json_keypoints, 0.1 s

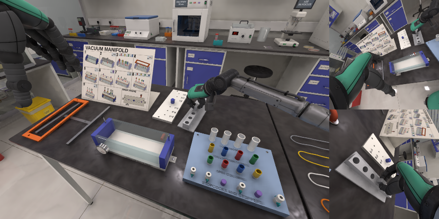R 694 -95 876, 36 -20 -91, 46 89 -1, 9, tips 15 35 124, 24 59 125, 7 59 125, -10 40 64, -21 39 58. L 368 210 1159, 1 0 -100, -100 0 -1, 96, tips 15 12 123, 21 -106 124, 4 -106 125, -13 -107 122, -28 -104 102. Base. Head 5 27. Camera 172 7 1256, 79 7 -61, 8 -100 -1
{"right": {"points": [651.4, -71.1, 985.4, 687.5, -108.1, 876.1, 700.9, -82.2, 875.7], "thumb": [15.2, 34.7, 124.1], "index": [23.6, 58.9, 125.2], "middle": [6.5, 58.7, 125.3], "ring": [-9.7, 40.1, 64.3], "little": [-21.3, 39.0, 58.0]}, "left": {"points": [366.3, 210.4, 1279.0, 309.7, 210.1, 1158.3, 425.7, 210.2, 1159.7], "thumb": [15.1, 12.0, 123.1], "index": [21.1, -105.7, 124.2], "middle": [4.0, -106.2, 125.3], "ring": [-12.5, -106.9, 121.5], "little": [-28.1, -104.4, 102.2]}, "base": [0.0, 0.0, 0.000], "head": [0.081, 0.479]}

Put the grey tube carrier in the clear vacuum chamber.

{"right": {"points": [651.5, -71.0, 986.9, 689.8, -104.0, 877.6, 699.1, -86.2, 877.3], "thumb": [17.2, 55.7, 116.4], "index": [22.0, 49.7, 122.2], "middle": [5.5, 47.7, 120.3], "ring": [-9.7, 40.1, 61.3], "little": [-20.3, 40.0, 55.0]}, "left": {"points": [366.2, 210.6, 1279.0, 309.7, 210.3, 1158.3, 425.6, 210.3, 1159.7]}}
